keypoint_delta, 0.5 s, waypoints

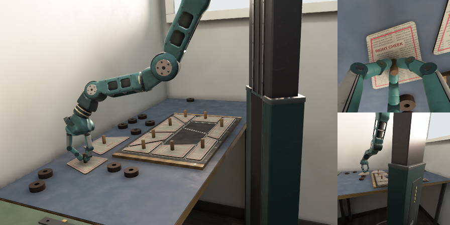R -335 437 1048, 0 100 0, 96 0 28, 12, tips 0 -13 153, 13 7 152, -13 7 153. Base. Camera 1287, -2 27 96, 100 6 0

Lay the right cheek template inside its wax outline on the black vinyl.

R502481505511500503488500496t500513492i483491490m516490489 B500500500
